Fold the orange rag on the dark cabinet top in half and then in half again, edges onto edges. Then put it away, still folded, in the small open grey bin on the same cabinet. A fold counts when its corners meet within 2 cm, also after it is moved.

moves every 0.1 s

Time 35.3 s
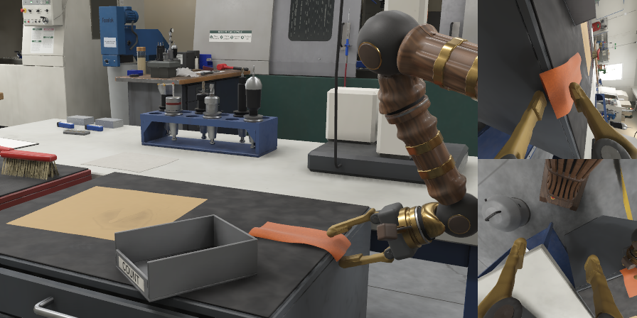C513 R633557503500600500405500468100e705477505 L545593495420542543463409520042e557501462

hold
hold
L500499498500500500460
L500500498500500500460
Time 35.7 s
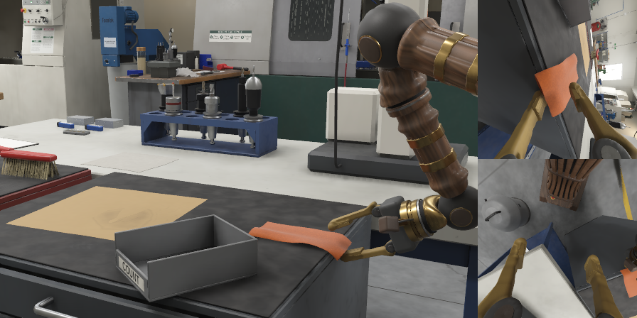C513 R633557503500600500405500468100e705477505 L545591495420542543463409520041e557499461

L501500498500500500460
L501500498500500500470
hold
hold
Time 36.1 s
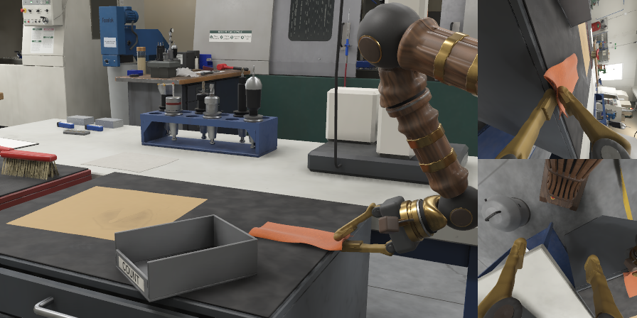C513 R633557503500600500405500468100e705477505 L545591495420542543463409520002e557499461

L500499498
L499497499498499495500
L499495499495499490500
L499493499492499485500
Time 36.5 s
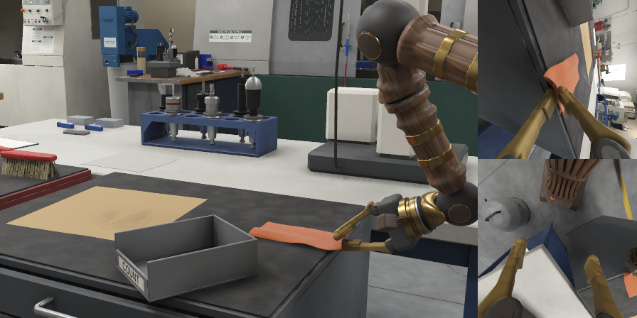C513 R633557503500600500405500468100e705477505 L544590495422546541459411522002e556497459

L499492499491500483500
L499492499490500481500
L499492499491501482500
L500494499494501487500
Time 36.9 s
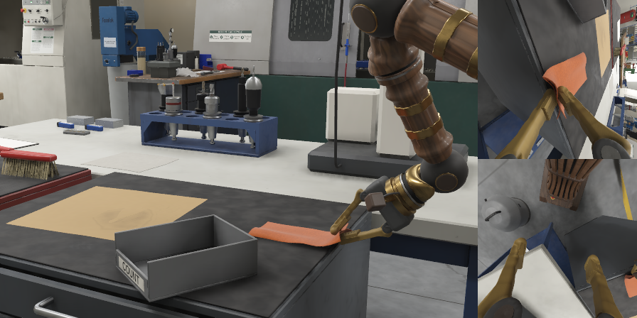C513 R633557503500600500405500468100e705477505 L544588495433565535443424531002e551487447

L501496499497500493500
hold
hold
hold
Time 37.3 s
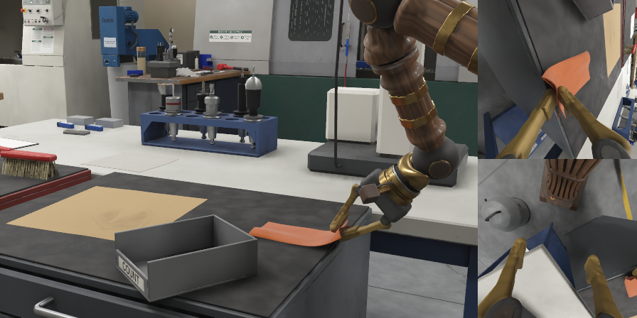C513 R633557503500600500405500468100e705477505 L544587496437570533438429533002e549485444

hold
hold
hold
L500500497
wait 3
L500496498497500494500
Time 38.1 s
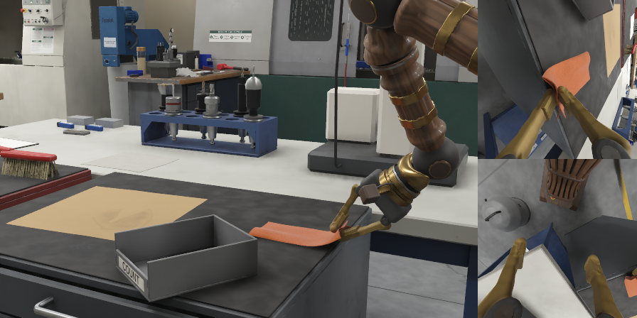C513 R633557503500600500405500468100e705477505 L544587495437570533438429533002e549485444

L499492498494500489500
L498489499491500484500
L498487499490500481500
L498487499490500480500
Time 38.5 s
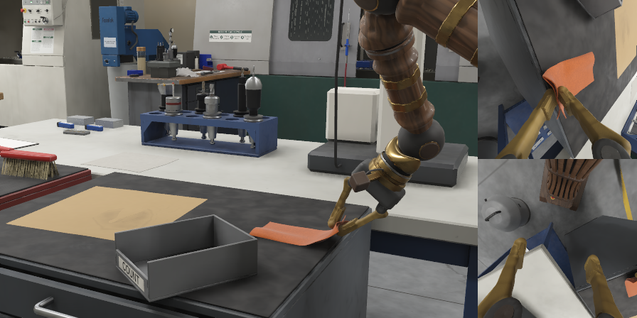C513 R633557503500600500405500468100e705477505 L543585495448581526429442539002e548480436

L498486500490500479500
L497486500490500479500e492505490
L497486501490500479500e488513493
L495486501490500480500
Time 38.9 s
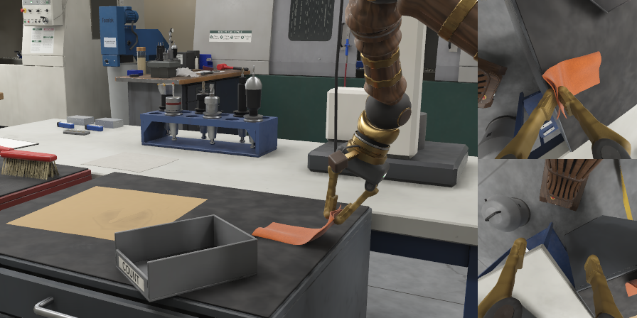C513 R633557503500600500405500468100e705478505 L542580496469594516417465544002e545479427

L494486502490501480500
L491486502489501480500
L490487503489501479500
L488488504489500479500
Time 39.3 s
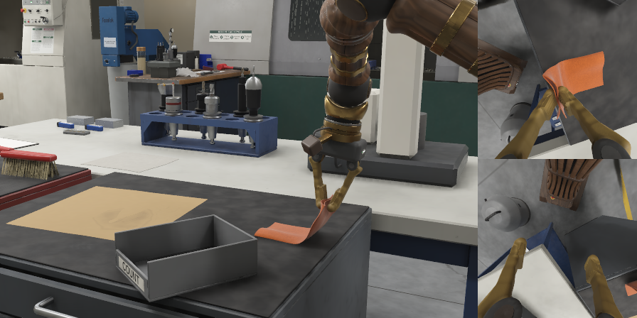C513 R633557503500600500405500468100e706478504 L539576498491599504412490547002e540485424

L487491505489500479500
L486493505489500479500
L484496505490500480500
L481497507490500481500
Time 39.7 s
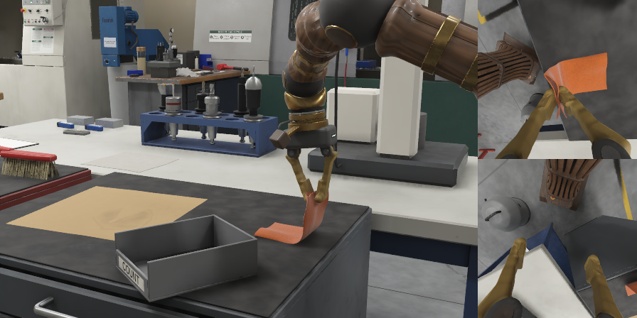C513 R633557503500600500405500468100e705478504 L534573500515598491413517546002e538493430

L478498508491500482500
L475502510494500487500
L473507511497500492500
L473513511502500499500
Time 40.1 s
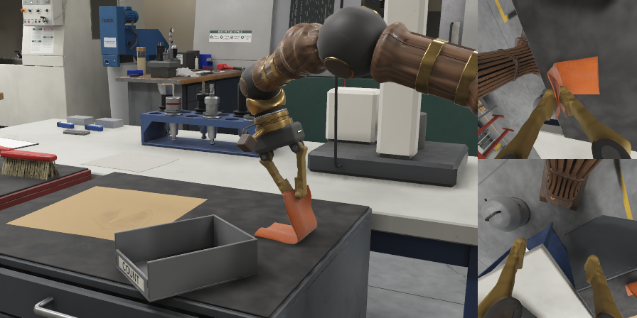C513 R633557503500600500405500468100e705478504 L527574504531594483417535544002e540503443

L473517510507501504500
L476522509509501508500
L478526506509500509500
L485525504506500509500
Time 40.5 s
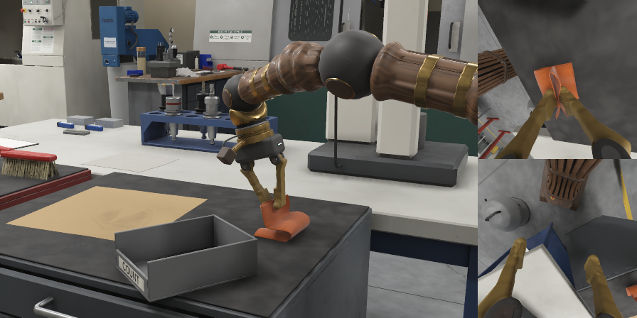C513 R633557503500600500405500468100e705478504 L517581510527596490417528547002e541510448

L491521501504500507500
L497512498
L500505496
hold
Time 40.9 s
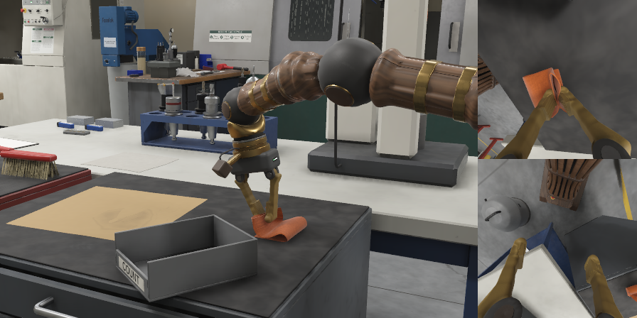C513 R633557503500600500405500468100e705478504 L514587511521597494415522548002e541512448

hold
hold
hold
L503499495500500501512
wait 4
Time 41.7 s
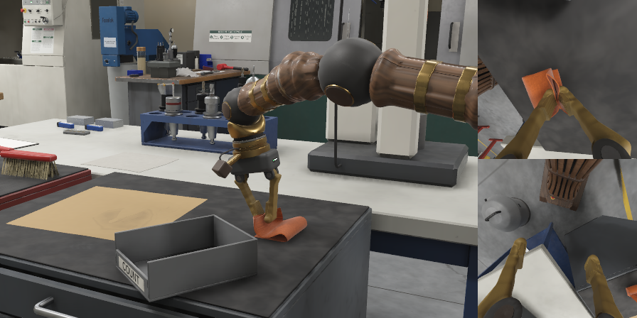C513 R633557503500600500405500468100e705478504 L514587511521598494415521549002e541512448

hold
hold
hold
L500497496501499502520
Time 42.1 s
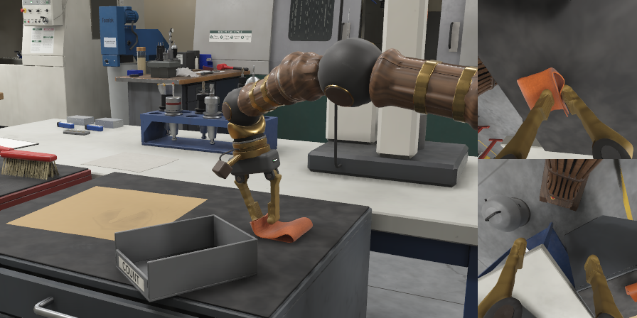C513 R633557503500600500405500468100e705478504 L514587511521598494415521549014e541512448

L493493500504499507500
L487488503506499512500
L489483502505499513500
L496480498503499511509
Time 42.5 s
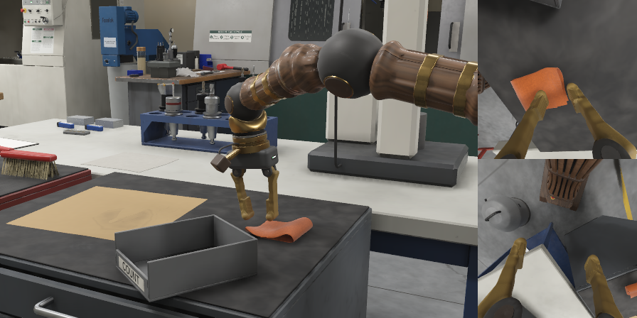C513 R633557503500600500405500468100e705478504 L511585513513599498414512549034e541508446

L509480492501498509500
L519483487501498509514e502482494
L528491483500498507500
L529498482500499505500
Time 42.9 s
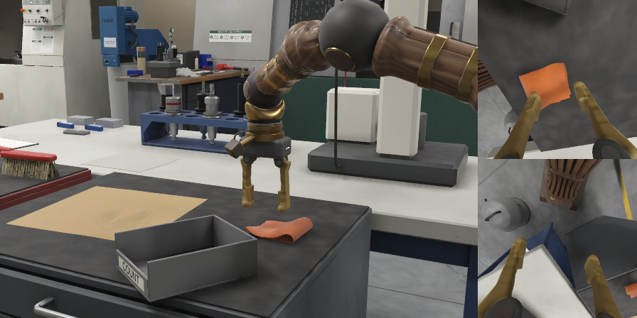C513 R633557503500600500405500468100e705478504 L513580512502600500412502547057e540498439

L524506485
L517508489
L509507493
hold
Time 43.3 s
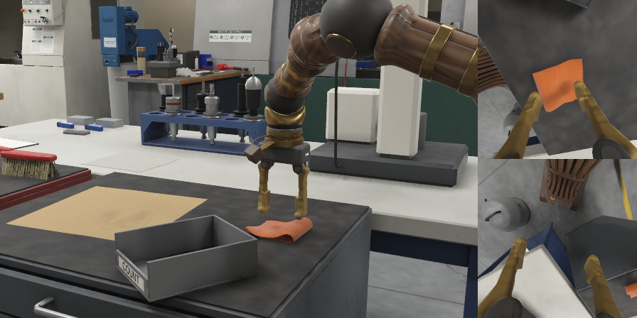C513 R633557503500600500405500468100e705478504 L521582508499600500412499547057e539495436

hold
hold
hold
L508499496501500502481
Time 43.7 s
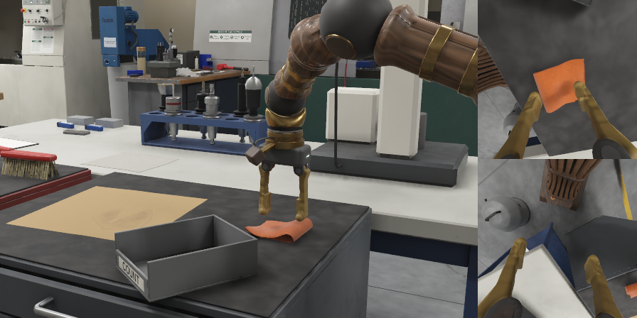C513 R633557503500600500405500468100e705478504 L521583508500600500412500547057e539495436

L515500495502500503500
L519504494503500505500
L518508492504500507500
L513513493503500506500
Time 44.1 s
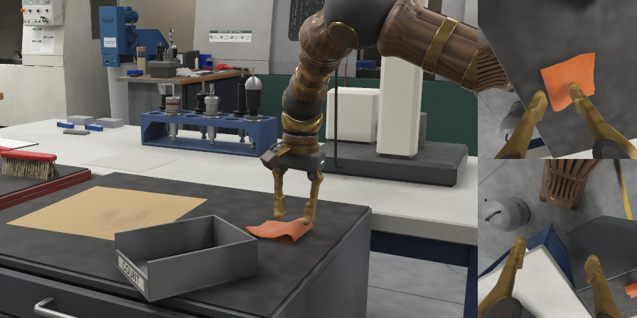C513 R633557503500600500405500468100e705478504 L527585506494600504412493547038e540492434

L508515494502500505500
L504514496
L501512497
hold
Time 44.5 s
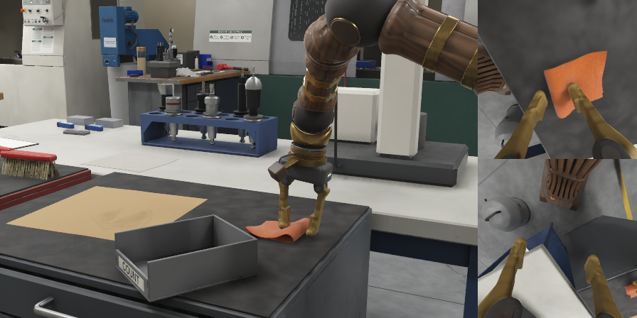C513 R633557503500600500405500468100e705478504 L528589506491599505412490547038e541491436

L500503498
hold
L501499498500500500488
hold
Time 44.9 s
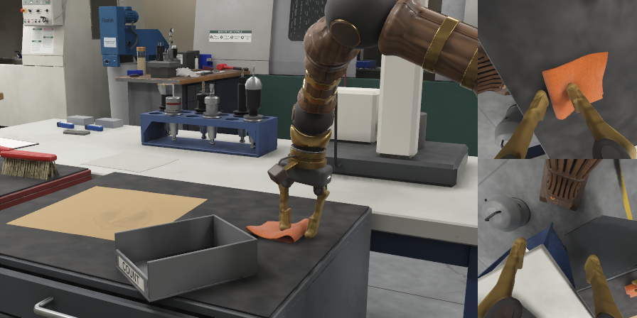C513 R633557503500600500405500468100e705478504 L528590506491599505412490547027e541492436

hold
hold
L500499497500500501490
L500499497500500501490
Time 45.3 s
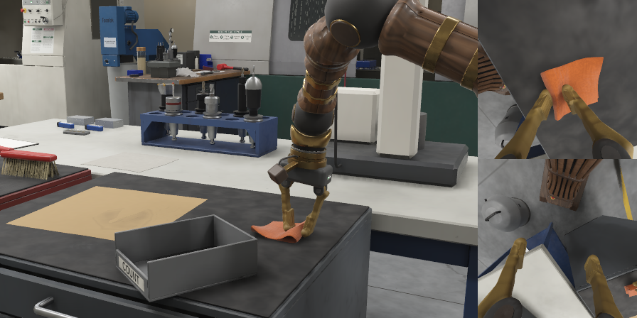C513 R633557503500600500405500468100e705478504 L528590506491599505412490547018e541492436

L500499497500500500496
hold
L500499498500500500493
L500499498500500501493
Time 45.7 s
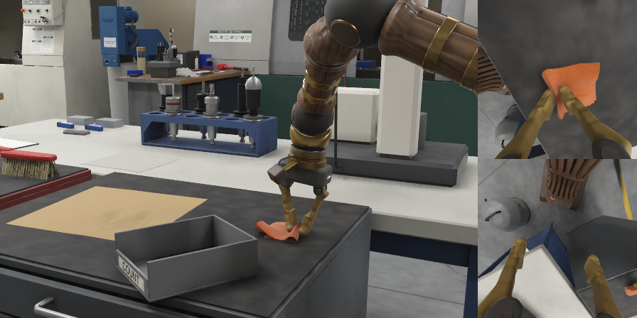C513 R633557503500600500405500468100e705478504 L528590506491599505412490547006e541492436

hold
hold
L500500498500500500500
hold
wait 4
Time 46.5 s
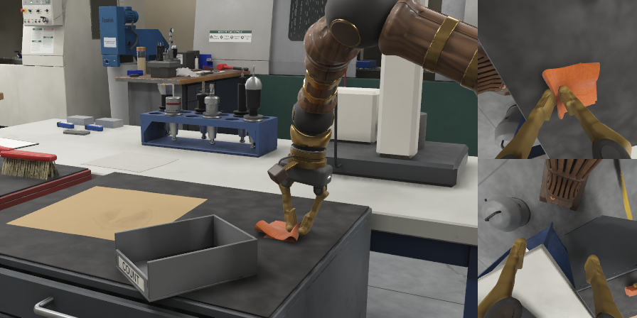C513 R633557503500600500405500468100e705478504 L528590506491599505412489547006e541492436

hold
hold
hold
hold
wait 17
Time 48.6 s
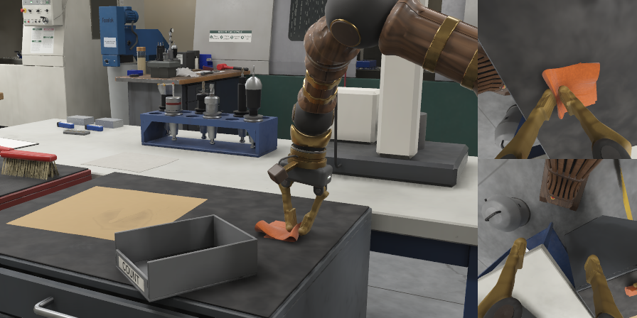C513 R633557503500600500405500468100e705478504 L528590506491599505412489547006e541492436

hold
hold
hold
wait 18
L501498497503500506500
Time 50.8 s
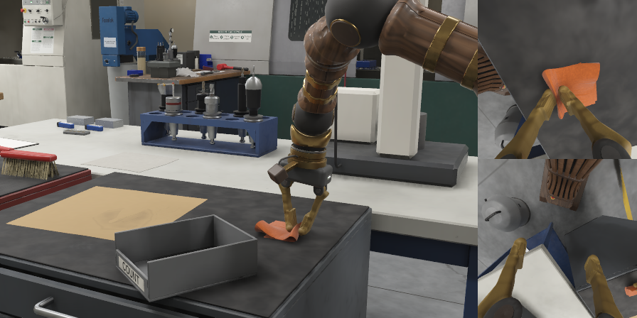C513 R633557503500600500405500468100e705478504 L528590506491599505412489547006e541492436

L502497497506500511500e510494514
L503496497509500517500
L504495497510500519500
L504495496510500520500e532479530
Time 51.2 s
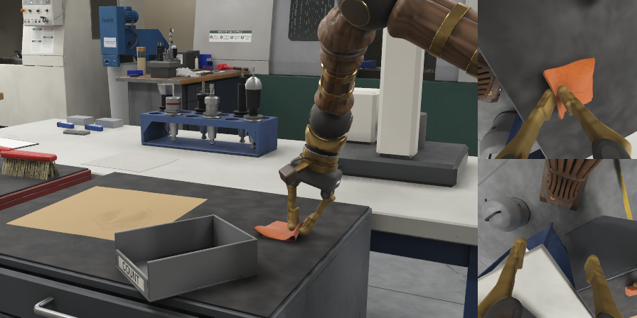C513 R633557503500600500405500468100e705477505 L528589505478597512414475546005e546485438

L505496495510500521500e536482534
L506497494511500521495e535489535
L507497494511500521500e527499532
L507498495511500520500e516508527
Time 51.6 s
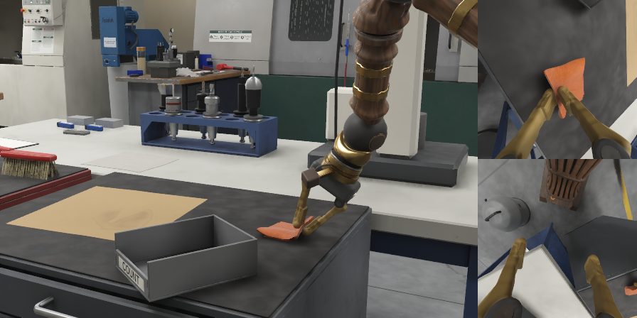C513 R633557503500600500405500468100e705478505 L530588504454585524425448541003e557477445

L507499495511500520500
L507499496512500521500
L508499495512500521500
L508499495512500521500
